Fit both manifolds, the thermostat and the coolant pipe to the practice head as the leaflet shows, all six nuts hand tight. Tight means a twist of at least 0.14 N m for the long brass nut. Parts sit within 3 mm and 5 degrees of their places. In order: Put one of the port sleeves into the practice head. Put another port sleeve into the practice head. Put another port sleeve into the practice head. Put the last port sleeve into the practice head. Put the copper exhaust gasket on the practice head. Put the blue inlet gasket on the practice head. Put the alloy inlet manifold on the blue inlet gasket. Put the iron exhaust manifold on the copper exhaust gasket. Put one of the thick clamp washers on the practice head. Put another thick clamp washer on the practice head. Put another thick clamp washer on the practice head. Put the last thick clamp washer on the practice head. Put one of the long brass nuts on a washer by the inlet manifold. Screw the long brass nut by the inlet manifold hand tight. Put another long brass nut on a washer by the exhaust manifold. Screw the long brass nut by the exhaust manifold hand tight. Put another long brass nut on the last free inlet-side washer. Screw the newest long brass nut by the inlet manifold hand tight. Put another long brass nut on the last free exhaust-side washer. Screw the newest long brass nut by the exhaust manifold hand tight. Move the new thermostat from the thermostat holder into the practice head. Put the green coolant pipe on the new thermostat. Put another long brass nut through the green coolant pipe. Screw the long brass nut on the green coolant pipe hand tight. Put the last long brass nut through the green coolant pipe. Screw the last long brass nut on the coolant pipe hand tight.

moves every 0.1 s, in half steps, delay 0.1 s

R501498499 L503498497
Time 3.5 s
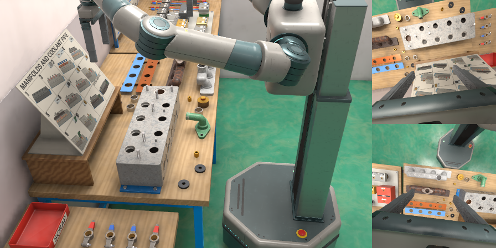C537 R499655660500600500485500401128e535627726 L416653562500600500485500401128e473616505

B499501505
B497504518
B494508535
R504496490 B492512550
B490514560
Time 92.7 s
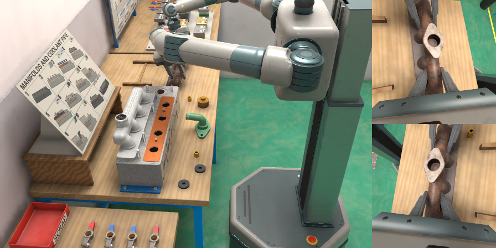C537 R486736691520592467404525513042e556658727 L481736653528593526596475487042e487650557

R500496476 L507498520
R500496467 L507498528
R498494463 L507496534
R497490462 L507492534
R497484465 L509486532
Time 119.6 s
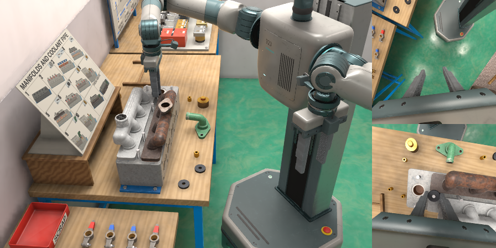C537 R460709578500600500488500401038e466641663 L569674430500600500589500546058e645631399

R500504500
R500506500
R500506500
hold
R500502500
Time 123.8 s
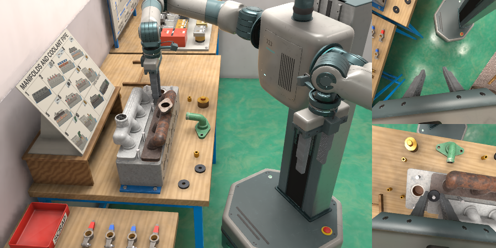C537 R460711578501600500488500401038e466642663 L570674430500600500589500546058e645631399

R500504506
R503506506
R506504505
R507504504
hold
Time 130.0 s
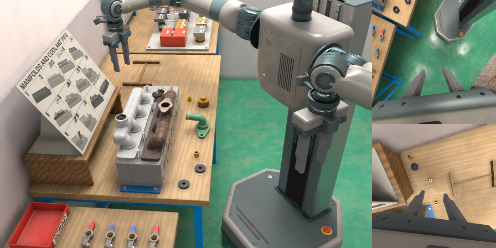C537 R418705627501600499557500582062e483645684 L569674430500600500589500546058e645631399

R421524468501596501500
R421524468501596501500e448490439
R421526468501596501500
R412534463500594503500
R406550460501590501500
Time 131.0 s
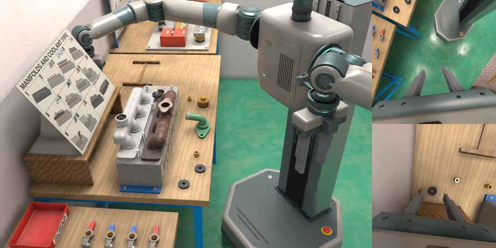C537 R389729615502600500599498488062e461649657 L569674430500600500589500546058e645631399

hold
hold
hold
hold
R499520499
R494540497
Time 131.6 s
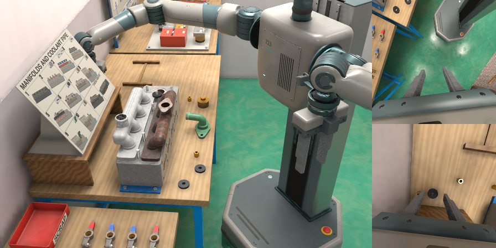C537 R388734615501600500599499487062e461652657 L569674430500600500589500546058e645631399

R496548496
R497540497500500503500
hold
R501508501
hold
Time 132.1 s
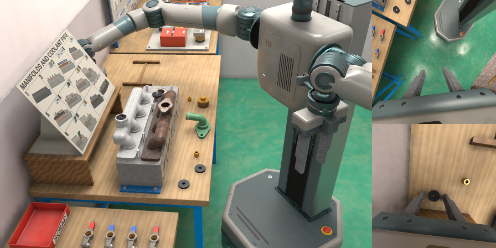C537 R387742614500600500599500487062e460655655 L569674430500600500589500546058e645631399

R501500501500500500500
R503500500500500500460
R503498500500500500460
R503498500500500500460
R501498501500500500461
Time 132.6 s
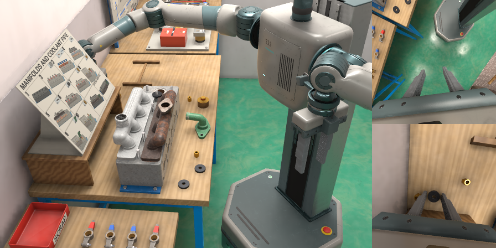C537 R387743614500600500599500487039e460655655 L569674430500600500589500546058e645631399

hold
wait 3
R509474511
R524450524
R553430546500498500500
R582422556500494500500e558464591 Le497496500
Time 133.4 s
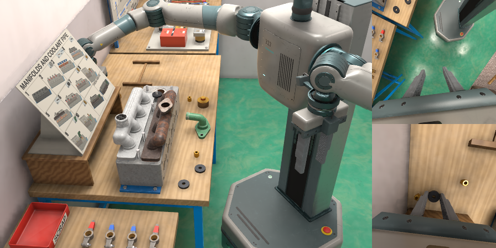C537 R388740616500600500599500487039e462654657 L569674430500600500589500546058e645631399

R602408542500480500500
R613396516500464497500
R617386490500448497500
R615384475500436497500
R614388458500430497500
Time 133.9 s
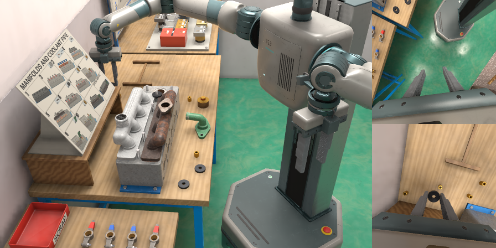C537 R408721622499600500600501504039e474647675 L570674430500600500589500546058e645631399

R612394440500428497500
R607406416501428499500
R597418396501428499500e473466467
R589432378501426499500
R582442366500426497500
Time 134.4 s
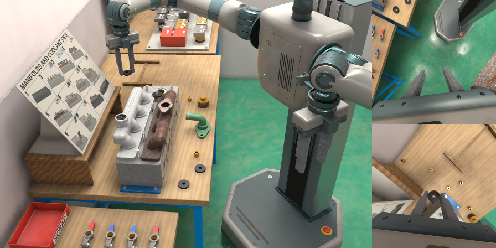C537 R429701609499600500586501551039e478643679 L569674430500600500589500546058e645631399

R577450359500426497500
R574454356500426497500
R573456355500428497500e434456391
R571460354499428499500e438454384
R571474357499434499500
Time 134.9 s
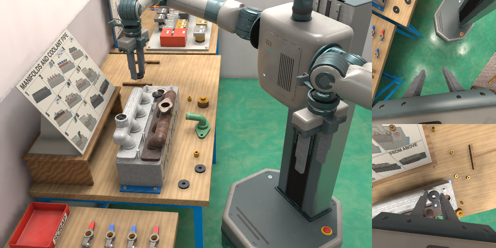C537 R445691581500600500549500587039e466635662 L569674430500600500589500546058e645631399

R566498368499442499500
R548544406500460500500
R527584446499476499500
R513592480
R506574497
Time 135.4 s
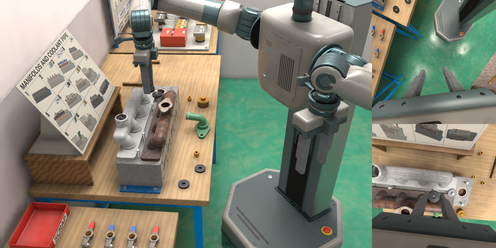C537 R456693557500600501515499599039e456632641 L570674429500600500589500546058e645631399

R503544500
R501520501
hold
hold
hold
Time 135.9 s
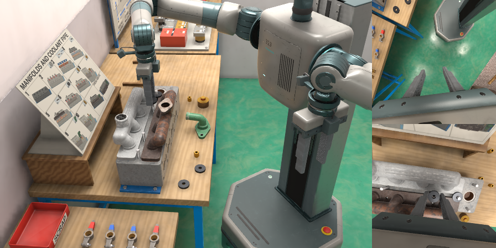C537 R457704556500600500513500599039e455638641 L570674430500600500589500546058e645631399

hold
hold
R502498504
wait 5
R501500501
R501504501
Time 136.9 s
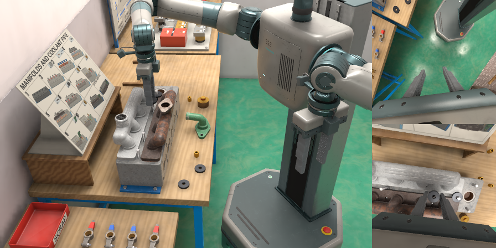C537 R457704557500600500513500599039e455638642 L569674430500600500589500546058e645631399

R501508501
R501510501
R501512501
R501512501
R501512501
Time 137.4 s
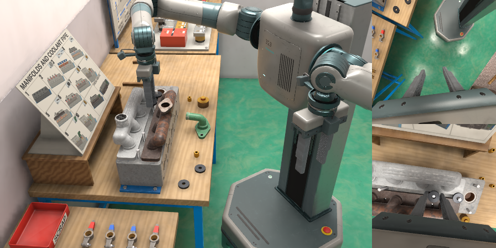C537 R457706556500600500513500599039e455639641 L569674430500600500589500546058e645631399

R501498501
hold
hold
R500494503
hold
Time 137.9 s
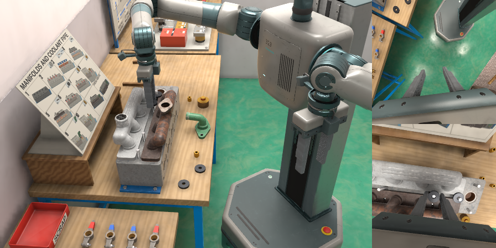C537 R457706556501600500513500599039e455639641 L569674430500600500589500546058e645631399

hold
hold
R500500503
R500504503
R500506503
R500508503
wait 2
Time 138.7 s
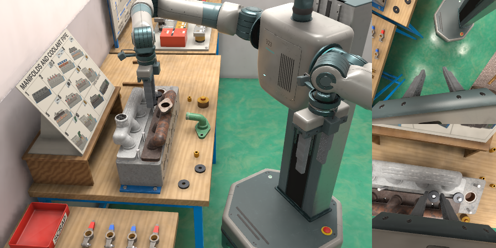C537 R457706556501600500513500599039e455639642 L570674430500600500589500546058e645631399

hold
R500500503
R500502503
R500504503
R500506503
R499506501
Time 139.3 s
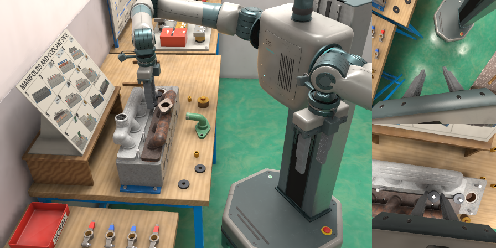C537 R457707556501600500513500599039e455640642 L570674430500600500589500546058e645631399

R499506501
R500506503
R500506503
R500506503
R500506503
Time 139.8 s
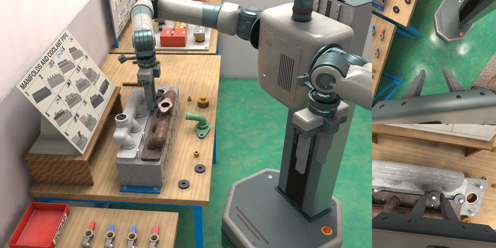C537 R457709556500600500513500599039e455641641 L570674430500600500589500546058e645631399

R500506503
R500506503
R499506501
R499506501
R499506501
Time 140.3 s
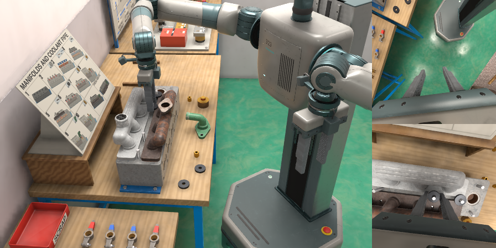C537 R457710556501600500513500599039e455641641 L570674430500600500589500546058e645631399

R500506503
R500506503
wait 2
R500504503
R499504501
hold
R499504504
hold
R499506504
R502506504
hold
R502504504
R501504501
hold
